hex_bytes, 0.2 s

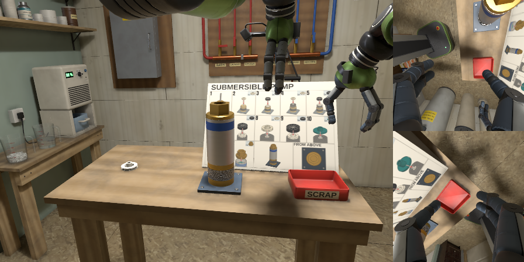R 384 189 658, 0 100 0, 58 0 -81, 67, tips 0 -43 145, 12 41 147, -12 41 147. L 175 81 594, -7 98 -19, 37 21 91, 91, tips 0 55 145, 12 -53 146, -12 -53 146. Base. Camera 1177, -1 29 96, 100 4 0

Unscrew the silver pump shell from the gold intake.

80980E80280080080076F8008008008008008008008008007EE8017FF8008008004668008008008008008008008008008778CF7CC
